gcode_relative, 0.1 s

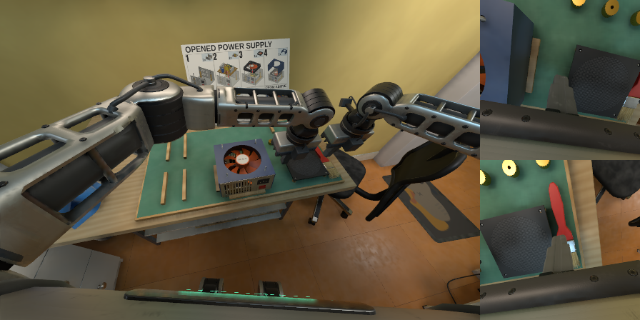R 474 -268 65, 17 4 -98, 24 -97 0, 0. L 437 -123 65, 17 4 -99, 24 -97 0, 0. Base. Head 3 51. Camera 116 4 457, 62 3 -78, 5 -100 0

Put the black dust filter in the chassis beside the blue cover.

T1 G91 G1 X-0.4 Y1.1 Z-5.4 A0.0 B0.0 C0.0 S0.3
T2 G91 G1 X0.2 Y-0.9 Z-5.5 A0.0 B0.0 C0.0 S0.2
